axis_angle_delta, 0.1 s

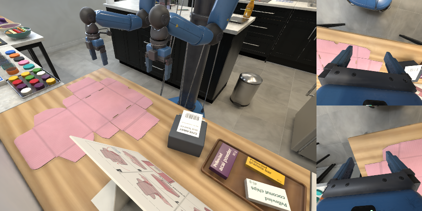R 498 -318 893, 0 0 -100, 0 100 0, 94. L 454 78 940, 0 0 -100, 0 100 0, 94. Base. Camera 933 448 1293, -59 -45 -68, -62 78 2

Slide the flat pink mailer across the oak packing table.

right position: 0.0 0.1 0.0
left position: 0.0 0.1 0.0
base: 2.3 -4.7 0.1
